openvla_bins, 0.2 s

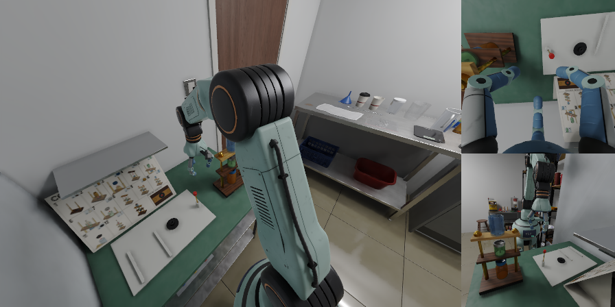R -145 58 701, -1 77 64, -97 14 -18, 67, tips 0 -42 146, 36 21 147, -36 21 146. Base. Camera 781, 0 -77 -64

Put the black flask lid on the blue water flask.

110 159 133 128 128 128 121 128 128 128 128 128 128 128 128 128 128 128 128
